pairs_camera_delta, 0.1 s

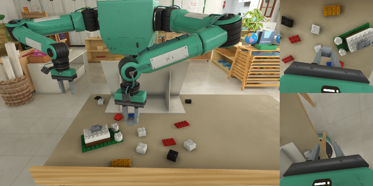R -372 -9 837, 1 89 45, -98 -9 20, 46. L -33 104 642, 1 89 45, -97 -10 23, 30. Base. Camera 1211, -1 -89 -45

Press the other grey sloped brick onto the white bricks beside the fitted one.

R: position x=+0 y=+0 z=+0 rotation rx=+0.0 ry=+0.0 rz=-0.1 | L: position x=-37 y=+0 z=-10 rotation rx=-0.1 ry=-8.5 rz=-4.3 grip=-13 | base forward=+0 left=+0 turn_left=+0.0
